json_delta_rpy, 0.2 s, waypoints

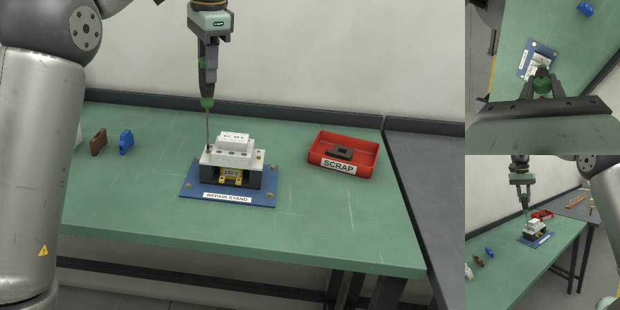R 577 -124 243, 0 0 -100, 87 49 0, 31. Camera -161 -262 535, 84 9 -54, 14 -99 4

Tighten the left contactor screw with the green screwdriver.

{"arm": {"position": {"x": -0.9, "y": 0.4, "z": 0.4}, "rotation": {"roll": 0.0, "pitch": -0.1, "yaw": 29.5}, "grip": 0.20}}
